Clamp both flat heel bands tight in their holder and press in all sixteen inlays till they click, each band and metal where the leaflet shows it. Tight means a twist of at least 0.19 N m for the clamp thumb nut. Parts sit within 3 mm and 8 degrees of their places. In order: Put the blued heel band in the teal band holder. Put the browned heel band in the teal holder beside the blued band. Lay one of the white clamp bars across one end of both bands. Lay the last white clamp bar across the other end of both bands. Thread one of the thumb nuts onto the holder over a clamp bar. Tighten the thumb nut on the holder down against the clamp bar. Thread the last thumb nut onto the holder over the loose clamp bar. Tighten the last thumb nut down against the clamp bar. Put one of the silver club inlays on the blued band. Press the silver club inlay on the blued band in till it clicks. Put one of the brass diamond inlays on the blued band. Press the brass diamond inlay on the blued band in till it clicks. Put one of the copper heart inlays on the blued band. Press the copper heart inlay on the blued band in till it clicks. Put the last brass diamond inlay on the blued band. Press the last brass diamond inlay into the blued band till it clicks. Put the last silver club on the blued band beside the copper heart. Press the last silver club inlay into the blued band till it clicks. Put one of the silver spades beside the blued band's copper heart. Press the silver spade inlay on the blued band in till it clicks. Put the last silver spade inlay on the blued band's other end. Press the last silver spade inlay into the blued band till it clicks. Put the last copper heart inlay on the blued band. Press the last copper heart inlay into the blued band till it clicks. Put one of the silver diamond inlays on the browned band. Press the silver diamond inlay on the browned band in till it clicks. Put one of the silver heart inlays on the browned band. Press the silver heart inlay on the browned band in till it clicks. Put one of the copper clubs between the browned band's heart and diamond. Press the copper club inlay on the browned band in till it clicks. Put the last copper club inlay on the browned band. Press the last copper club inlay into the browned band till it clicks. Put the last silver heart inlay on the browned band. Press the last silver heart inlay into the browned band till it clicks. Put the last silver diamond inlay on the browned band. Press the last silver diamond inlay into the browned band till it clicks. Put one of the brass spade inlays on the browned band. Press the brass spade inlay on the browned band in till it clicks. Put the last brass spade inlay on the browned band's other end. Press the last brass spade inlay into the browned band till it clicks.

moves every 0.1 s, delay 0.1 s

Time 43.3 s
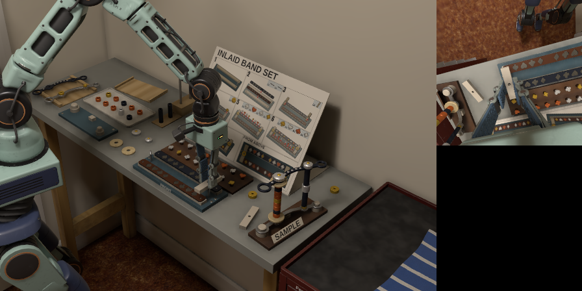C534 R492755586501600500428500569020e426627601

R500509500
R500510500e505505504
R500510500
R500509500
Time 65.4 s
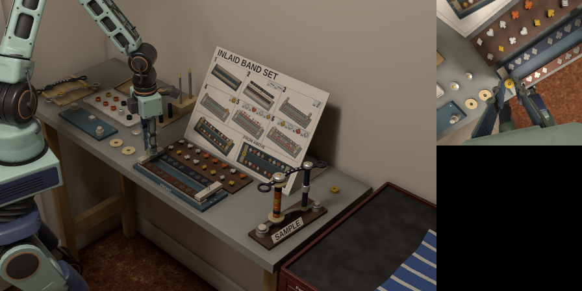C534 R449757628501600500538500408023e391620631

hold
hold
R500500500500500500500
hold
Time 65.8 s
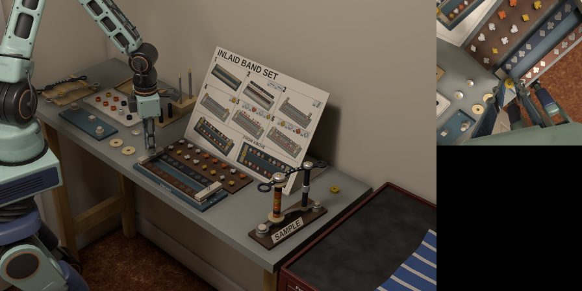C534 R449757628500600500528500404023e391621633

hold
hold
R500500501500499500510
hold
hold
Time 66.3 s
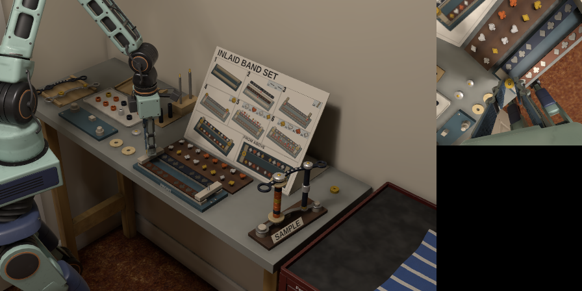C534 R449757628500600500528500404028e391621633

hold
R499500499500498500500
R499500499500480500500
R500500499500457500500
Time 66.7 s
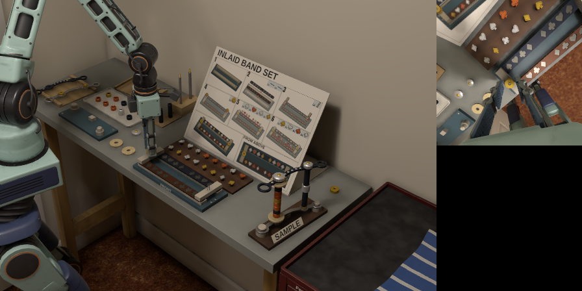C534 R449757628500600500534500406034e391621633

R500500499500445500500
R500500500500443500500
R500500500500443500500
R500500500500443500500
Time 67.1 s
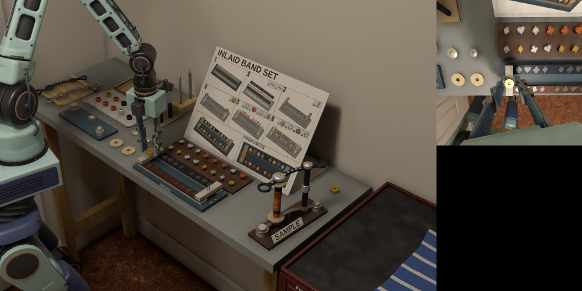C534 R449757628500600500592500461034e394618625

R500500500500443500500
R500500500500443500500
R501500500500442500500
R500499500500442500500
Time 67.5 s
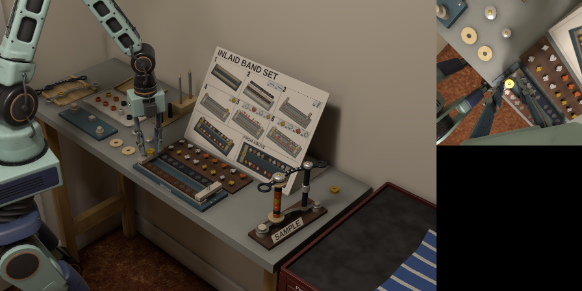C534 R449758628500600500589500545034e398616618

R500499500500442500500
R500500500500444500500
R501500500500443500500
R500500500500443500500
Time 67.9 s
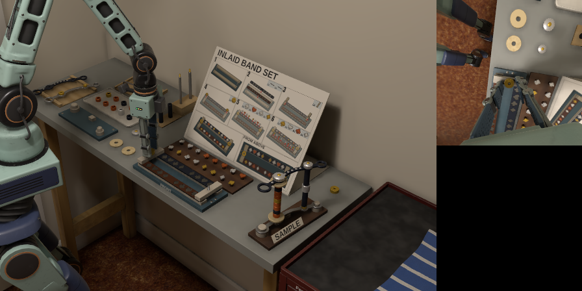C534 R449757628500600500522500598034e401615612

R500500500500442500500
R500501500500443500500
R500501500500443500500
R500500500499443500500
